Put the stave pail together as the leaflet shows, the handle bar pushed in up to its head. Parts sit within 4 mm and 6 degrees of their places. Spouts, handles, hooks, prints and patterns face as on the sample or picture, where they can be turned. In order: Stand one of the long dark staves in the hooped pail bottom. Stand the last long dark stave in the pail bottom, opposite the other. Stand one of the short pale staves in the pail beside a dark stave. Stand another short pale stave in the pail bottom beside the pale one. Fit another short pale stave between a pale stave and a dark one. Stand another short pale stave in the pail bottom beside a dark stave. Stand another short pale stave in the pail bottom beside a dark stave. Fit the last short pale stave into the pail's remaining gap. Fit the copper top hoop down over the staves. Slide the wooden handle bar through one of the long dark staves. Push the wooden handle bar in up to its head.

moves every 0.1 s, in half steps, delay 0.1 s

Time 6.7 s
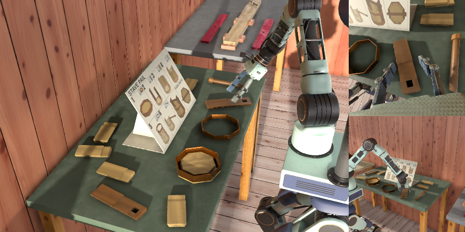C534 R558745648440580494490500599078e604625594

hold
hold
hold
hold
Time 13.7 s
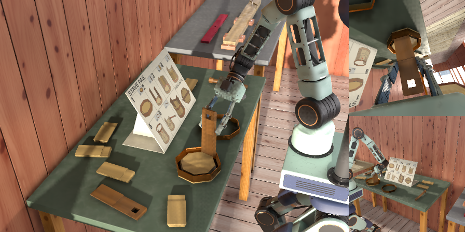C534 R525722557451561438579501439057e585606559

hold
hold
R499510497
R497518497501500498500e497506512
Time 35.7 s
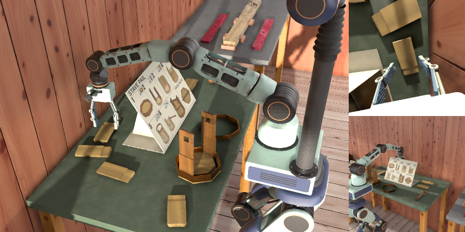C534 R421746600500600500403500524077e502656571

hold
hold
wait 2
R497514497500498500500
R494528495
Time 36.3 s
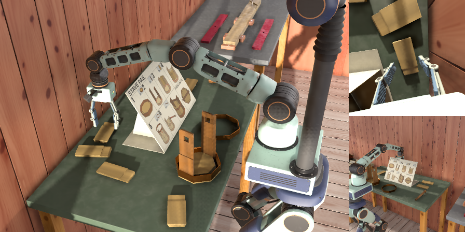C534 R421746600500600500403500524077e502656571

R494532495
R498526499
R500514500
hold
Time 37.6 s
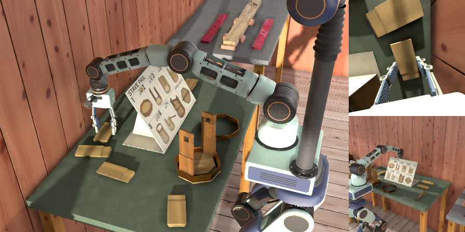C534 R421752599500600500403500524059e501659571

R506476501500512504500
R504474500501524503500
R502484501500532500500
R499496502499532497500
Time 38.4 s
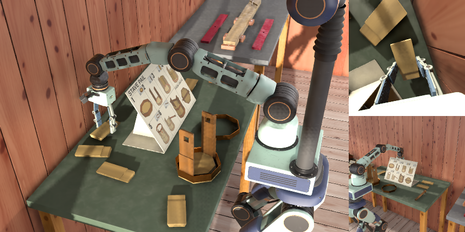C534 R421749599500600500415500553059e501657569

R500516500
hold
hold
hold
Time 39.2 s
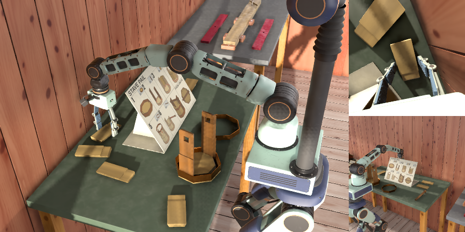C534 R421752600500600500417500555077e500659569

hold
hold
R503492499497502503500
R511478500488508508500
R520464514476514513500e543454550
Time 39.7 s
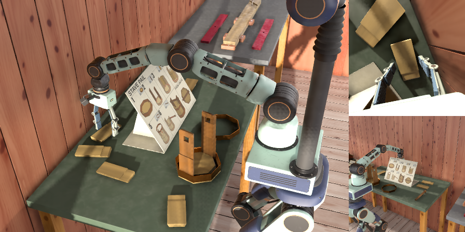C534 R422751599499600498417500556077e501657570

R524454535466516522500e559454577
R521460545460508526500
R516478538463494527500
R511500525471488524500
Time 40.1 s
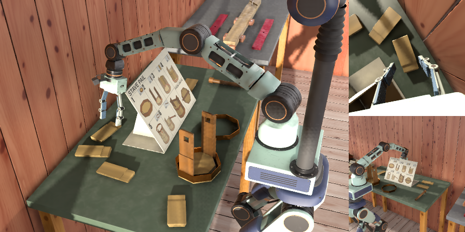C534 R426743606482595475422502562077e512649584

R507510514481488518500
R504512506489492510500
hold
hold
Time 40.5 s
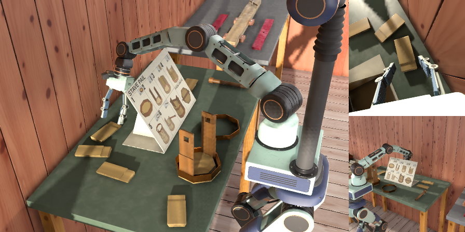C534 R428745609474588461417500556077e518653595

R498500499500500500500
R500500500
hold
hold
hold
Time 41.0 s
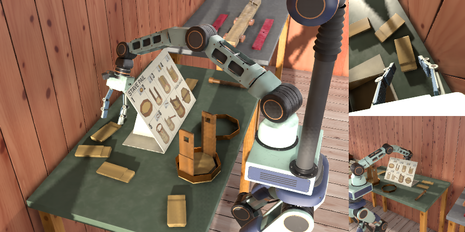C534 R428744609474588461417500556077e518653595

R500512500
R500524500500498500500
R500530500
R498526499
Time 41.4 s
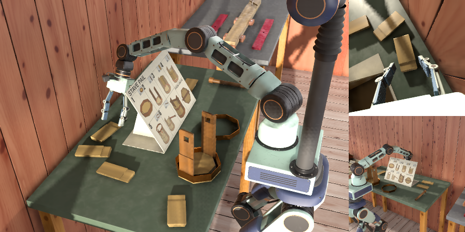C534 R428748609474588461417500555077e517654595

R501516498
hold
hold
hold
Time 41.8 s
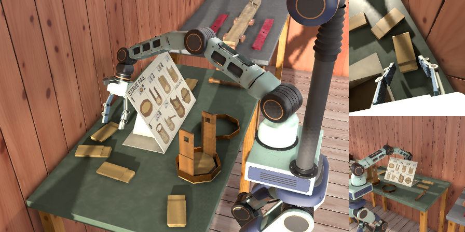C534 R428751609474588461416500555077e517656596

R499500502500500500460
R500500500500500500460
R500500500500500500460
R498500499500500500460
R500500500500500500460
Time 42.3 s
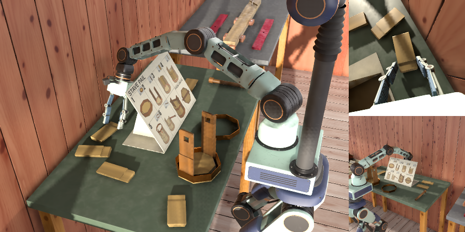C534 R428751609474588461416500555058e517656596

R500500500500500500490
R500496500500500500490
R496474494503500499490
R490448482506500496500
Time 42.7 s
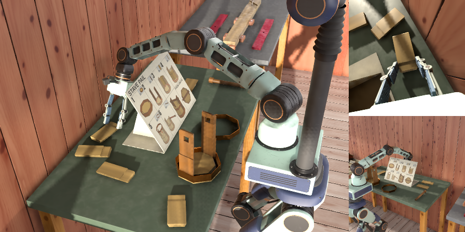C534 R428750609474588461416500555057e517656596

R480424456513498491500
R472412430519498487500
R470414412525496483500
R475424401529494480500
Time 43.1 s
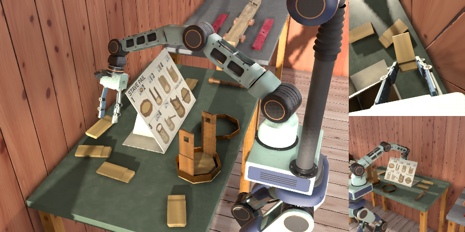C534 R424736600479593469416500554057e514647585

R482438395531492481500
R489448392531490481500
R500456388531488479500
R510464386533484480500
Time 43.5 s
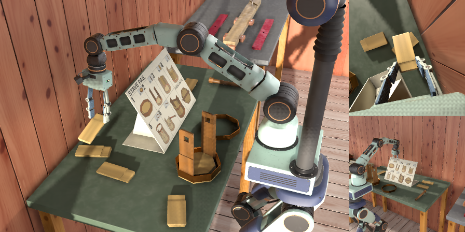C534 R420721578494599490413500549057e508640563

R524472384532482482500
R536480387532482482500
R548488390532480484500
R559494393533478484500e523476414
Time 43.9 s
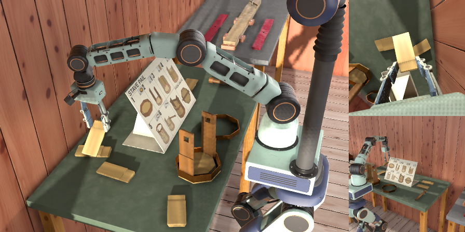C534 R423715556506599512408501540057e506638541

R571496401533478486500
R580500406531478490500
R587504414528478491500
R595506422528480491500
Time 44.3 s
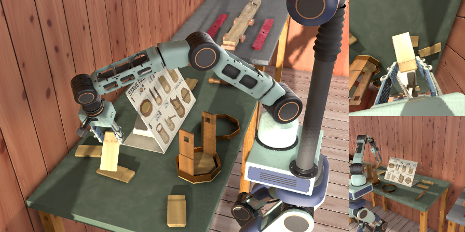C534 R439714531512590541403502522057e514630522

R600508429529480493500
R606508436528480495500
R611508443528482497500
R617508450529484500500
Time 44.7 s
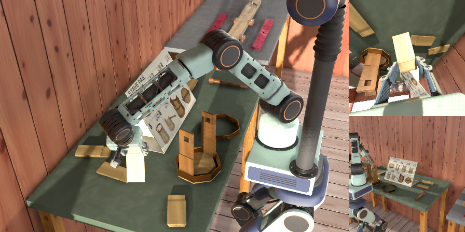C534 R461715515506578562400503507057e527623509

R620506458529484500500e552484462
R623504466529486500500e548488467
R626504478530488502500
R624500488529490504500
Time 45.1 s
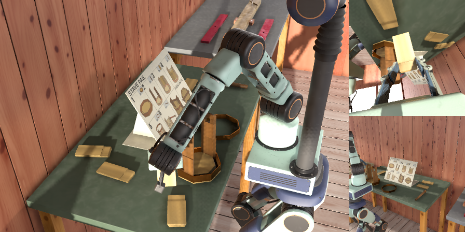C534 R487717506496563578400502494057e540619501

R615500504527494503500
R597500519523498502500
R560504527515500500500
R529508528507500499500
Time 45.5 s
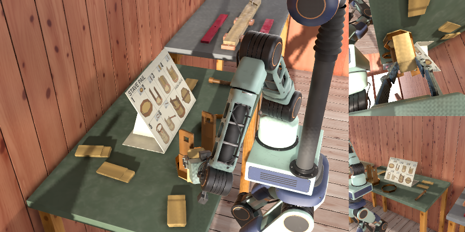C534 R512716507488546588401499487057e550618494

R511508520503502499500
R503504512
hold
hold
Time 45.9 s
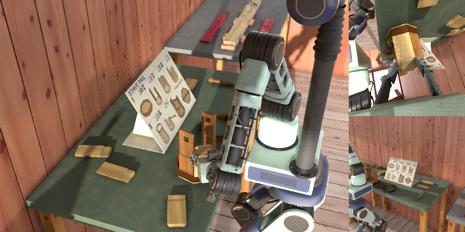C534 R516718511488542590401500487057e550618494

hold
hold
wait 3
R501502518
R500504535501498498500
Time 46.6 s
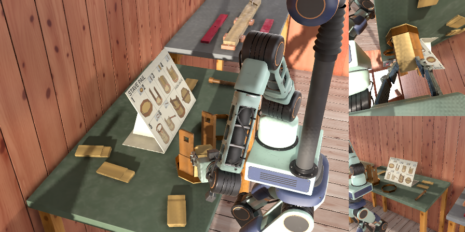C534 R516718512488542590401500487057e550618494

R497504531
R497506516
R499510506
R501514503
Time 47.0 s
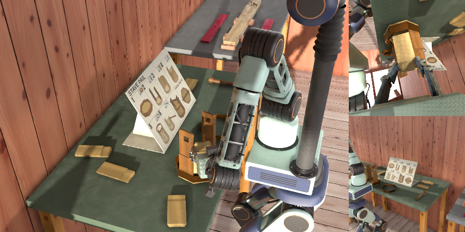C534 R515719517488542590401501486057e550617496

R500516500
R498518499
R499520497
R501518498
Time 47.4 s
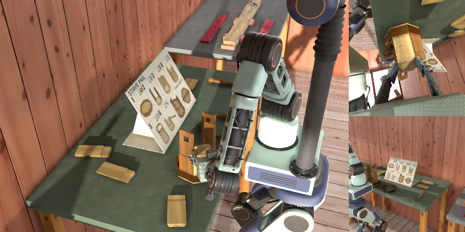C534 R515723517488542590401501486057e549619494

R501510498
hold
R500502500
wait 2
R500508504496500500500
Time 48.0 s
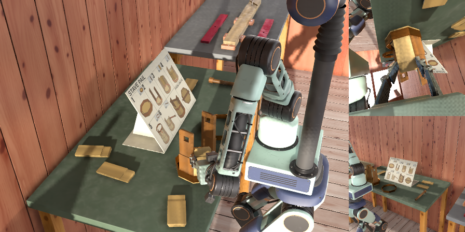C534 R515725517488542590401501486057e548620492

R499514508492500499500
R499518508492500499500
R498520504
R499522502
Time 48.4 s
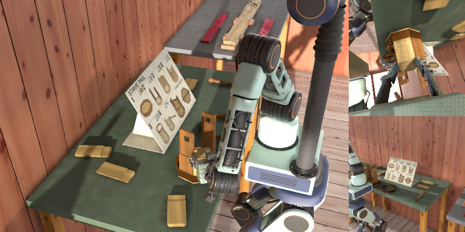C534 R515727518488545588401501486057e548619494

R499520502
R499522502
hold
R500512500
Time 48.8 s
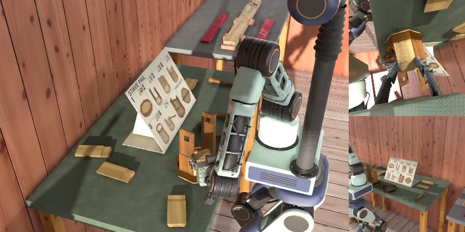C534 R515728518488543589401501486057e546621491

R500502500
R500500500
hold
hold
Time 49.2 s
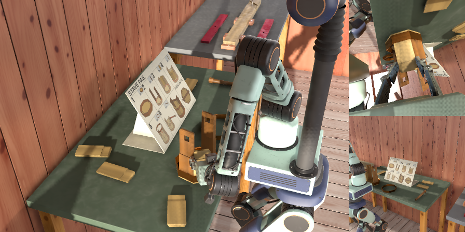C534 R515728518488545588401501486057e547620493

hold
hold
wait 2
R500502500500500500512
hold
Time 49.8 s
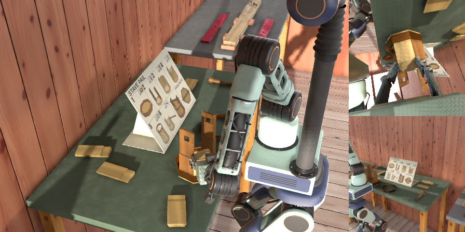C534 R515728518488545588401501486058e547620493

hold
hold
R499496487498500499500
R496492461496500498500
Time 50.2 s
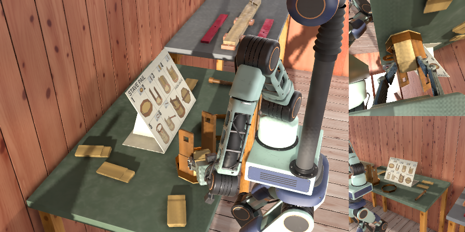C534 R515728518488545588401501486069e547620493

R469492442490502493500
R428500441482504487500
R393508465477508487500
R376514497479508493500
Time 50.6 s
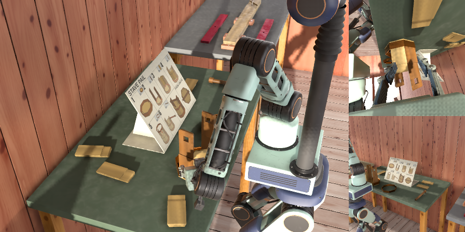C534 R505727506493555583401506488069e544622493

R370518525480508495500
R374518542483508499500
R378518552484508502500e437526537
R379518559486508502500e437528542
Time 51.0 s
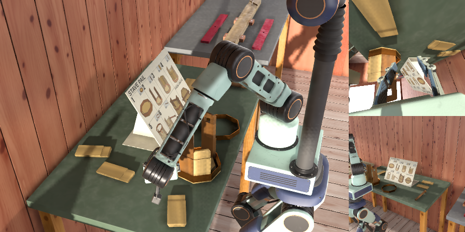C534 R478731512502566576400508495069e531627498

R382516567487508505500
R385514571487506505500
R389514575487506505500
R390514582489506506500
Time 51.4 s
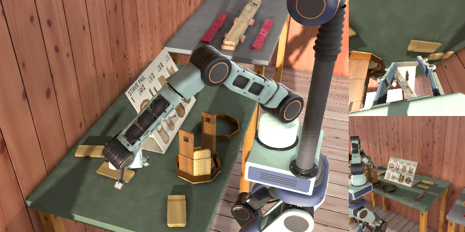C534 R453734525505573568400506501069e518634506

R393512586488506508500
R399510588488506508500
R403510592488506508500
R406512596486504507500
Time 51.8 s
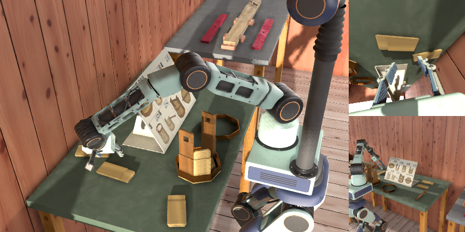C534 R430737543506579561400503506069e506644517

R415512596486504507500
R427512590487504505500
R446516572489502504500
R467522549494500504500
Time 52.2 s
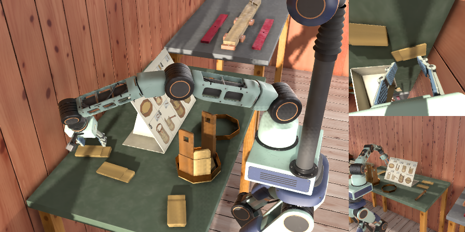C534 R413739563506585552400501510069e496660531

R484518526497500503500
R493510510
hold
hold
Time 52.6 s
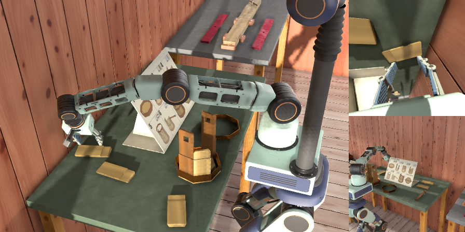C534 R410742568505587550401500510069e493667536

hold
hold
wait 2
R497516501500500500476
R497530501497500501500
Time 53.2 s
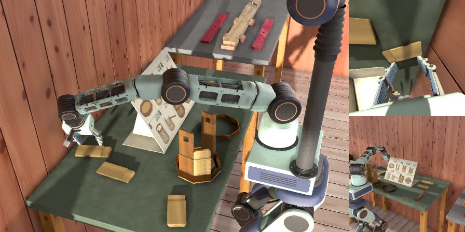C534 R410742567505587550400500510069e493667536

R499534502
R500524500
R500518500
R498512499500498500500
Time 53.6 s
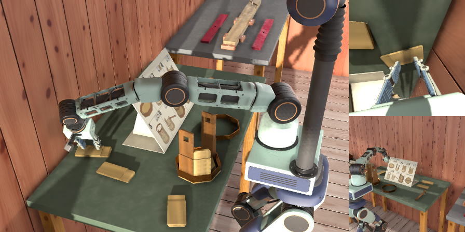C534 R410748568505587549401500510045e492670536

R496512494500494500500
R495512487500490500500
R490512478500486500500
R489510471500482500500
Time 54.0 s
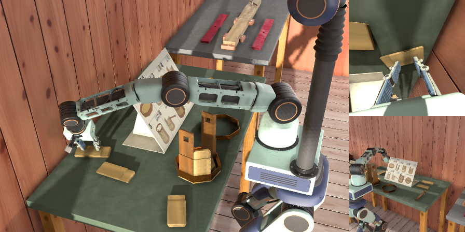C534 R409749567503587550400500506045e493669535

R488510468500480500500
R490510469500480500500e505480494
R489510471497480501500
R487510470497480501500
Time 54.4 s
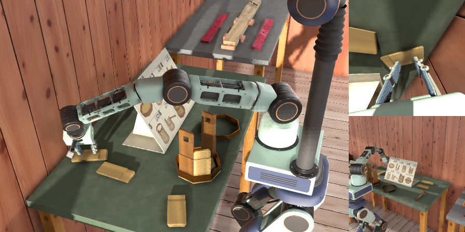C534 R407749561496586550400500492045e494665533

R486510467498480499500
R489510466500480500500
R490510469499480502500
R490510469498480499500
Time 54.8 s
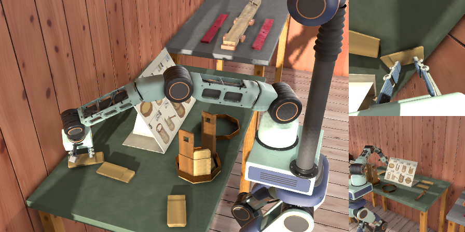C534 R404749554489587549402500478045e495662531

R488510468498480499500
R488510468499478502500
R490510469500478500500
R489510466498480499500
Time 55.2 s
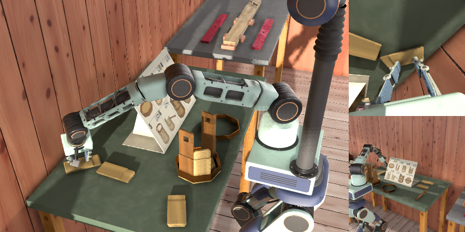C534 R402749548482587547407500463046e496658529

R489510466498480499500
R488510468498480499500
R490510469498480499500
R490510469498478499500
